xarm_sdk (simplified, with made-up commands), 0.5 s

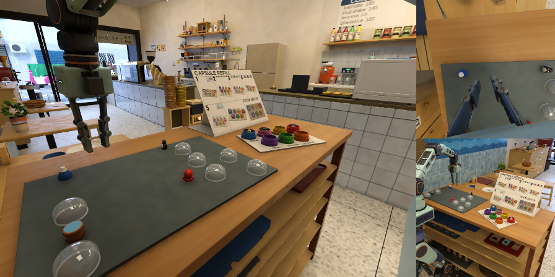R 668 212 93, 9 1 -100, 20 -98 1, 31. Base. Camera 135 303 272, 69 -63 -35, -67 -74 1
arm.set_servo_cartesian([667.8, 211.9, 92.5, 179.7, -5.2, 11.3])
arm.set_gripper_position(188)
base.move(0.0, 0.0, 0.0)

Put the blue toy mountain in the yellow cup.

arm.set_servo_cartesian([686.1, 293.9, 80.7, 179.9, -6.4, 17.3])
base.move(-0.2, 0.0, 0.0)
